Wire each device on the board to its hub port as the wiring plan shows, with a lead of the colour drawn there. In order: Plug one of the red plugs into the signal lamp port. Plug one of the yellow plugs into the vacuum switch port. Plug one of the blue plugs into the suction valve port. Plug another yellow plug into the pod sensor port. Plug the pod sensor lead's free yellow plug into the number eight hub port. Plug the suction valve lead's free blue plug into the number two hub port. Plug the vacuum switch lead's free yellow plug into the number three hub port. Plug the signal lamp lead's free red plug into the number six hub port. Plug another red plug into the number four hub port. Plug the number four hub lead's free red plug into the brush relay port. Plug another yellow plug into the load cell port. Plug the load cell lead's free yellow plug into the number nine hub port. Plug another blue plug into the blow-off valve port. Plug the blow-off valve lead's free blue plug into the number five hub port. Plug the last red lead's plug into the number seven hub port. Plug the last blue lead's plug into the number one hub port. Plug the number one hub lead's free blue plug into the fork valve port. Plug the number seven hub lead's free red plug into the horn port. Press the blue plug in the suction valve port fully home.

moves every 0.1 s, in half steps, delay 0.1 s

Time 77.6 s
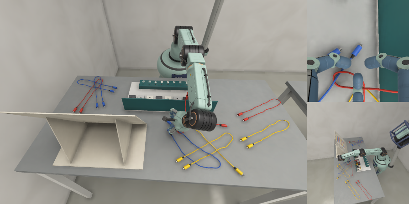C548 R521656352472580552557470576026t500479633i518511633m482510632e541594406

hold
R496508507500476500500
R490516516500452500500
R489516522498442500500
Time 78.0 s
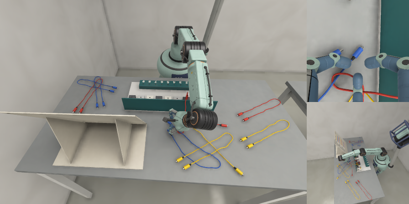C548 R519658354464580547544470585026t500479633i518511633m482510632e544584408

R487516520498442500500
R489516520500444500500
R487518520500448500500
R490524518498466500500
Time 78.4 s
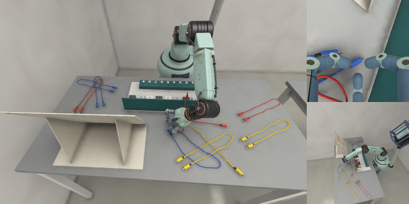C548 R516662358448580528506470595026t500479633i518511633m482510632e547567414

R491532514
R494528507
R497520503500504500500
R500510500500524500500m499500501
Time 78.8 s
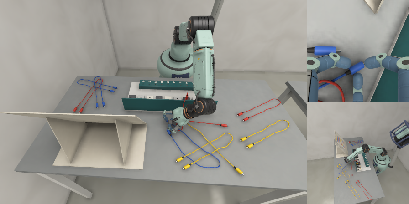C548 R515667360447581525500471596026t500479633i518511633m482510632e547566415

R502504500500546500500
R504504501500554500500
R502504500500550502500
R502508500500534500500
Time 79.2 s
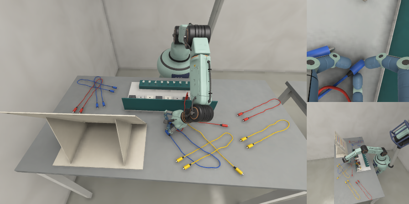C548 R515668360457581540531471591027t500479633i518511633m481510633e545574411

R502512500
hold
Rm499499499
hold
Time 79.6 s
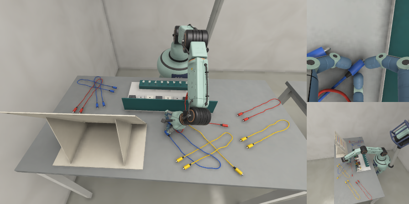C548 R516669360462581544540472587026t500479632i518511633m483511632e543578409

hold
Rt500505501i496497500m503497501
hold
Ri496497500
R498508501t500504500i495498500m504496500
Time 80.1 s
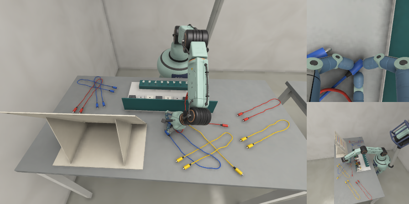C548 R516669360462581544540472587018t500484633i515508633m486510633e543578409

Rt500504500i495498500
Rt500502500i495498500m501498500
Rt500502498i496498498m503497498
Rt500504497i494497496m505496496
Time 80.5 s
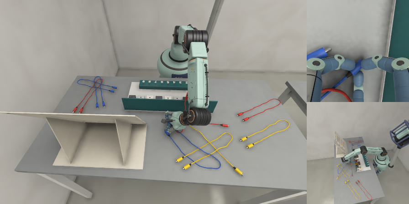C548 R516669360462581544540471587014t500486633i513507633m487509633e543578409

hold
R498504501
R498496501i495497498m506495496
R500484502t500505497i495497498
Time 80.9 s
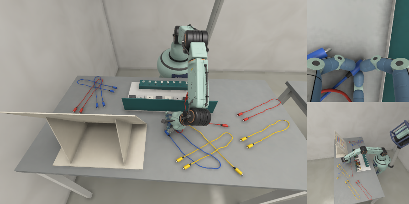C548 R516669360462581545540471587011t500486632i509506630m488509633e543578409

R500472502i496497498m507494495
R500460500i497498499
R500454500
R500462500
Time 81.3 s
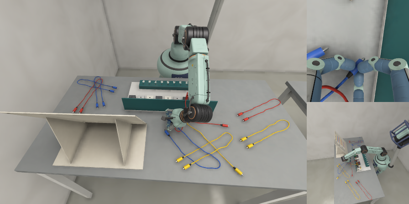C548 R516662361461581544539471587009t500486633i507504629m488509633e543575411

R500482500
hold
hold
hold
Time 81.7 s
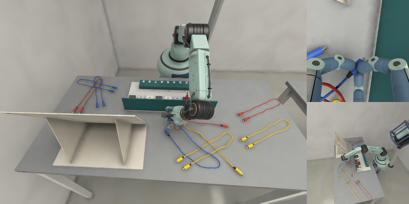C548 R516658360461581544539471587009t500486633i507504629m488509633e543572412

Ri505503504m507494495
Ri503502503
Ri502501503
Ri499499501
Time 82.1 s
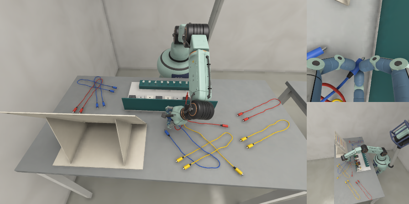C548 R516658361461581544539471587010t500486633i510506631m489509633e543572412

Ri497499501
hold
hold
hold
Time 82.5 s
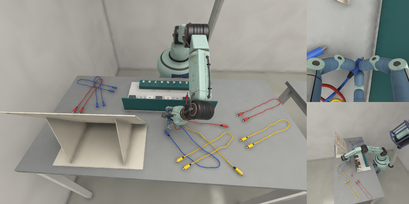C548 R516658361461581544539471587010t500486633i509505633m489509633e543572412

hold
hold
R499476494498504501500i501500503
R499450487493512503500
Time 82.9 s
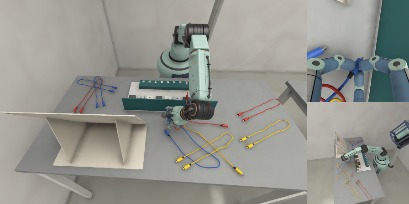C548 R516658360461581545540471587010t500486633i509506633m489509633e543572412

R499430485485522505500i501499503
R500422490476532505500i501499503
R503422497470540505500
R505428505468544507500i501501503
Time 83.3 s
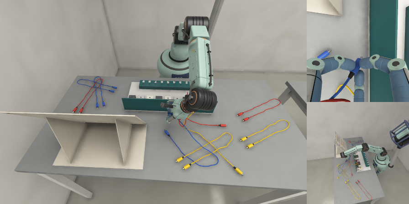C548 R516643358467585540556484581011t500486633i511506637m489509633e542566415

R507438516467546509500
R507448522467548509500
R508456528466548506500
R510462535466548506500
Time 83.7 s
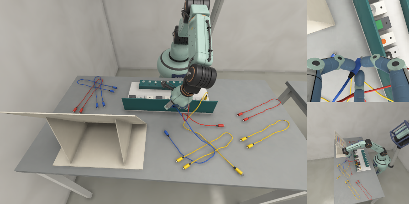C548 R518631361473592528581507558013t500486633i513507640m489510633e541551425

R511470542465548508500
R512476544467548509500i503503503
R512482546468546507500i504504504
R512488548468546507500i505505504
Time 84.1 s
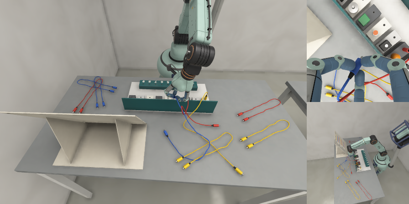C548 R520625370474596513595523521014t500486633i514508642m490510633e543535440

R513496552468546507500
R514502555470544507500i500500499
R516510555470542507500i498498498m504493496
R516516553470540505500
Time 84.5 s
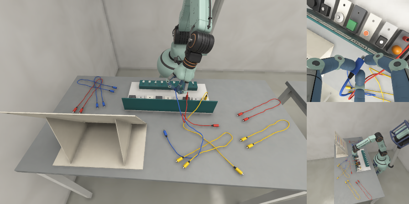C548 R523624381471596498594529483016t500486632i518511644m491510633e545525456

R516526553472540506500
R515534551474538504500
R516546545476534505500i496496497
R516554539480530506500i494494496
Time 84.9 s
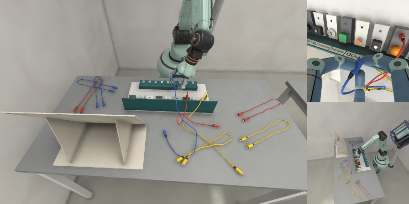C548 R526631392464593488583526451016t500486632i517511643m491510633e547520467

R515562532485522503500i492493495
R513566524489514502500i492493495
R509564514494508501500i491493495
R507552506
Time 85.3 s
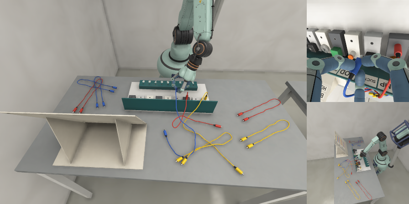C548 R529644398459590484574522437012t500486633i513507640m491510633e548521465

R506530501
hold
hold
Ri503504502
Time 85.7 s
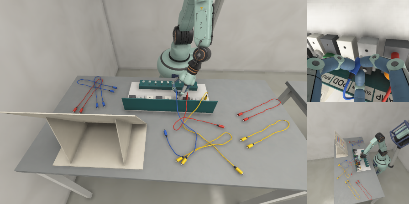C548 R529650398460590484574522436012t500486633i513506640m491510633e549524459

R498500500498502500500i505506503
R498506500489504495500i507508504
R496514499478506491500i507507503
R496518501472506489500i501500500
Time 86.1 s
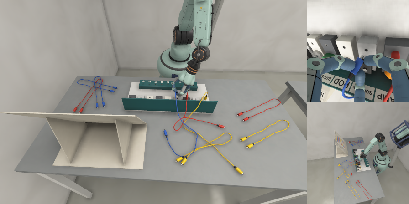C548 R529651398461590479573516434017t500486633i518512643m491510633e549523460

R500518502474506490500i497496498
R501514502483504492500
R502512500
R502510500
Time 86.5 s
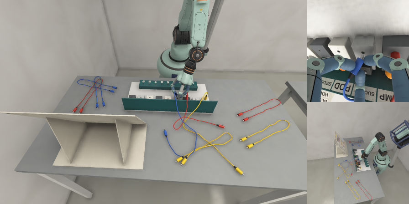C548 R529654398466588467571501430015t500486633i517511642m491510632e548523460

R502510500
R503508503503500495500
R507504504505500489500
R509500504506500485500
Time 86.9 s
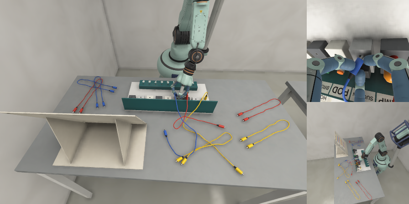C548 R530656398468589468571500430015t500486633i517510642m491510632e548524458

R507500504506500483500
R502500500508500481500
R499500498508500481500
R499500498503500486500
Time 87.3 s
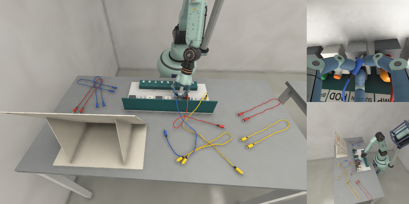C548 R531656399480594473571495430015t500486633i517510642m491510632e546523460

hold
hold
hold
R500494500
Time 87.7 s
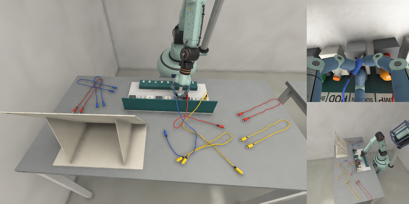C548 R531656398484595474570492429015t500486633i517510642m491510632e545523460

R498488500
R498484500
R500482500
R500480500
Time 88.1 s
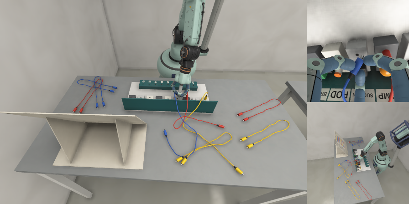C548 R531654398484595474571492430015t500486633i517510642m491510632e545522462

R500482500
R500488500
hold
hold
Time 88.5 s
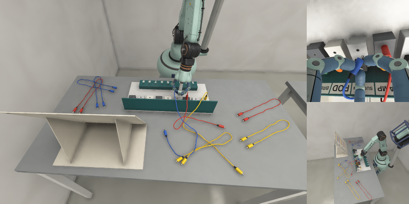C548 R531650398484595474571492430015t500486633i517510642m491510632e546521466

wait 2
R502500499
B499499500
R503500497 B498498500
R505500497 B498498500
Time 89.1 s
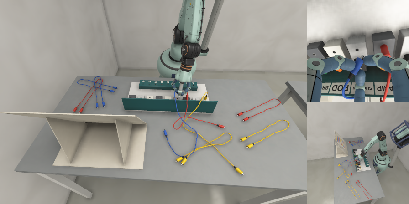C548 R531651398484595474570492429015t500486633i517510642m491510632e545521466

R507500497 B498497500
R510500494 B497496500
R508500494 B496496500
R508500494 B496496500
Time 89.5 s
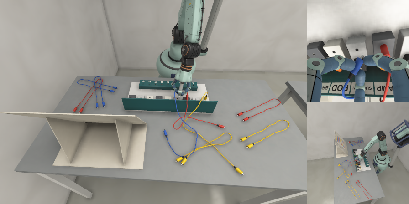C548 R531651398484595474570492429015t500486633i517510642m491510632e544521466

R512500493 B495495500
R514500491 B495494499
R514500491 B495494499
R515500489 B494493500
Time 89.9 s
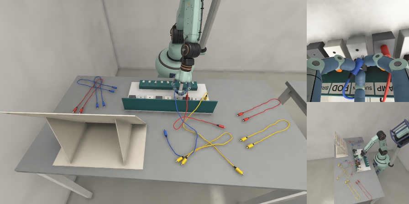C548 R531650398484595474570492429015t500486633i517510642m491510632e543521467

R515500487 B493493500
R517500488 B493492500
R519500488 B493492500
R519500488 B493491500
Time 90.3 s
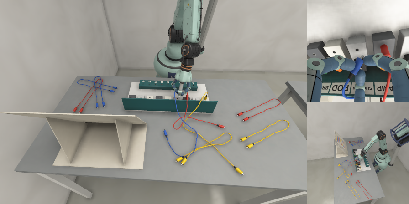C548 R532650398484595474570492429015t500486633i517510642m491510632e540522467

R520500486 B492491500
R520500484 B491491500
R522500485 B491490500
R524500485 B491489499
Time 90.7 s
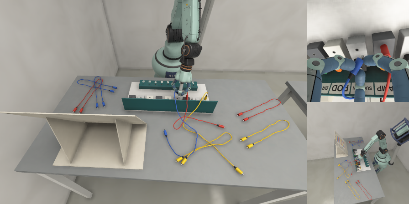C548 R532651398484595474570493429015t500486633i517510642m491510632e537523468

R522500483 B491489499
R524500483 B490489500
R524500483 B490489500
R524500483 B490489500
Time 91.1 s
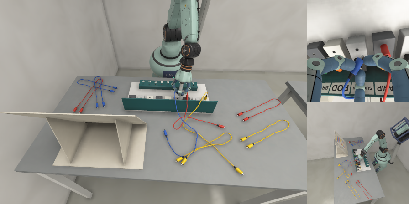C548 R532651398484595474570493429015t500486633i517510642m491510632e534524469

R527500482 B489488500
R527500482 B489488500
R527500482 B489488499
R527500482 B489488499
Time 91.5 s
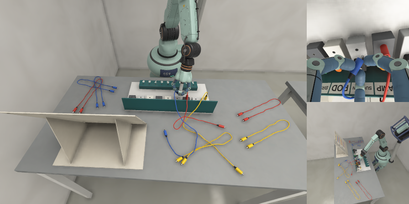C548 R532650398484595474570492429015t500486633i517510642m491510632e530526471

R529500480 B489487500
R529500480 B489487500
R527500480 B488487500
R529500480 B488487500
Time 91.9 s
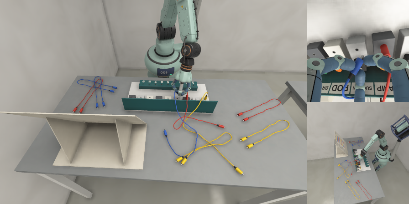C548 R531651398484595474570493429015t500486633i517510642m491510632e526528472

R529500480 B488487500
R530502478 B488487499
R529500480 B489487499
R529500480 B489487500
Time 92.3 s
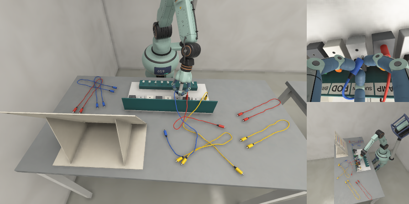C548 R532651398484595474570493429015t500486633i517510642m491510632e522531473

R530500478 B488487500
R527500480 B488487500
R527500482 B489487500
R529500480 B489487500
